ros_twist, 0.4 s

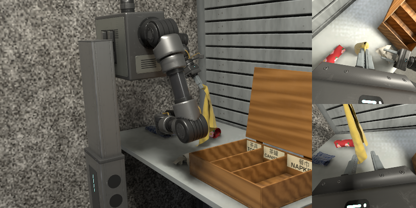R 362 -51 164, 87 36 -34, 38 -92 -1, 40. L 466 48 322, 29 -45 -84, -84 -54 0, 2. Base. Camera -636 -1492 639, 46 86 -21, 87 -48 -6

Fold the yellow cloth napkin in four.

right_twist: {linear: {x: 0.015, y: -0.001, z: -0.004}, angular: {x: -0.05, y: 0.01, z: 0.01}}
right_gripper: {position: 0.026}
left_twist: {linear: {x: -0.001, y: -0.002, z: -0.003}, angular: {x: 0.00, y: 0.00, z: 0.00}}
left_gripper: {position: 0.000}
cmd_vel: {linear: {x: 0.000, y: 0.000}, angular: {z: 0.000}}
